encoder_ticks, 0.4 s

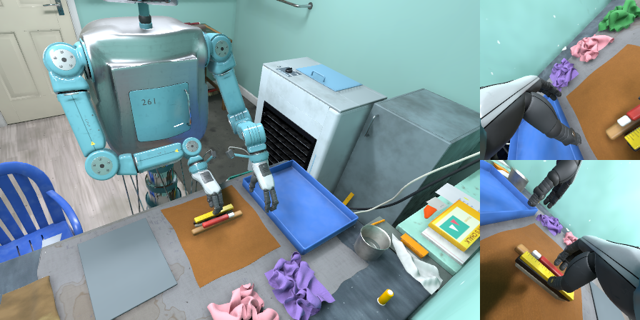R joints 34 3 -83 94 -21 -88 83, 393 67 62, 26 0 -97, 97 1 26, 26, tips 15 27 125, 21 67 125, 4 67 125. L joints 18 17 -19 113 7 -85 24, 479 195 124, 0 0 -100, -100 0 0, 86, tips 15 4 124, 21 -97 126, 4 -98 125. Torso joints 387. Base. Camera 945 -253 814, -62 46 -64, 53 84 9
2435,2080,1106,3116,1805,1050,2988,26,15,27,125,21,67,125,4,67,125,2249,2239,1828,3329,2126,1083,2320,86,15,4,124,21,-97,126,4,-98,125,387,0,0,2048

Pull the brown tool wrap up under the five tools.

2431,2133,1108,3220,1830,994,2970,26,15,27,125,21,67,125,4,67,125,2147,2261,1827,3430,2099,1083,2343,51,15,-15,124,21,-79,126,4,-79,125,387,0,0,2048
